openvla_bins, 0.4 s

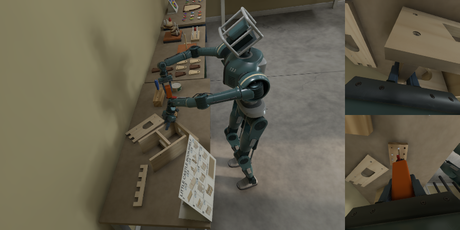R -33 -195 1937, 25 92 29, 96 -28 5, 42. L -50 95 1795, -25 87 42, 58 48 -66, 18. Base. Camera 1386, -17 -71 -68

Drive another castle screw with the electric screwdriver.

129 132 132 128 128 128 75 128 128 128 128 128 128 0 128 128 128
